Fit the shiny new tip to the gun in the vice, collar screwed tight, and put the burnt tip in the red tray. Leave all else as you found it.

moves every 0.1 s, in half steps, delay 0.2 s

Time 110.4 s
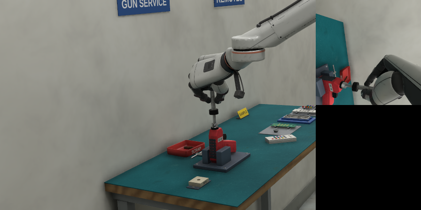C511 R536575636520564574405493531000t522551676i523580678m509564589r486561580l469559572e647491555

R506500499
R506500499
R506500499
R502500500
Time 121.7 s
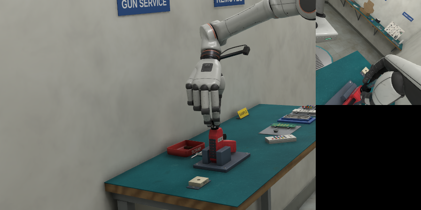C511 R537592637500600500467500405023t521543677i534587678m509587678r486557594l470556585e609505594

R502498498500530500500t503529489i498487495m499488494r500500496
R501496496500552502500t503527490r500500496l501501496
R501496496500572502500t503528491i498486496m500488496r500500496l501501496
R501496496500584502500r500500496
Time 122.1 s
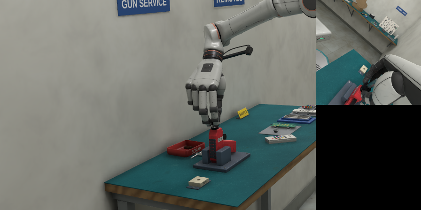C511 R537593637501600500453500412019t521546676i534586677m508586676r486557590l470556581e610504593

R501496496502590502500t503528490r500501496l500501497
R501496496502588502500r499501496l500501497
R501498496502584502500t503527491i497488496m499489496r499501496l500501497
R501498496502580502500t504525491i497489496r499501496l500501497
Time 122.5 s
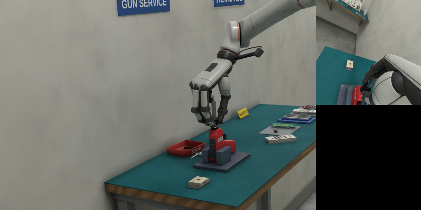C511 R537593637501600499407501463018t520546676i534585677m509586677r486558584l470558576e624494578

R501498496504568501500t504524492m500490496l500501497
R501498496504562501500i498490496m500491496r500502498
R501498496504556501500t503523492l500501499
R501498496502548502500r500502499
